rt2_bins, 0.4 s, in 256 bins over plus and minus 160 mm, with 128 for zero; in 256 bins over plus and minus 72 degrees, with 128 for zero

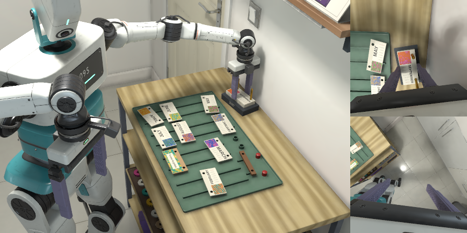R 372 -347 405, 0 0 -100, 0 -100 0, 128. L 445 649 55, 0 0 -100, 57 82 0, 57. Base. Camera 837 -898 1149, -32 72 -61, 91 41 0

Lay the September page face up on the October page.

0 128 128 128 128 128 128 0 128 128 127 128 128 128 111 128 128 128
